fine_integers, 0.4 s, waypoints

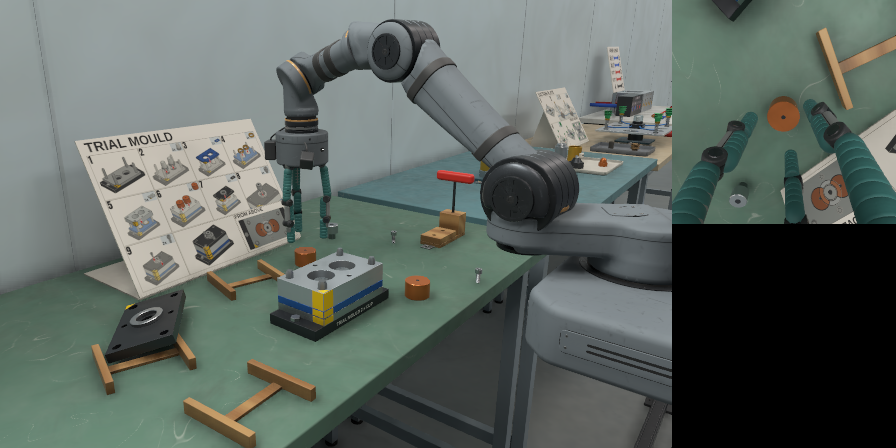R 647 49 71, 0 0 -100, -1 100 0, 62. Base. Camera -61 819 411, 60 -74 -30, -78 -63 -1
64711,4935,7117,122,-31373,-15,6181,0,0,0

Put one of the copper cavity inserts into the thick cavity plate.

64617,4911,3561,121,-31485,9,5580,-3,0,0
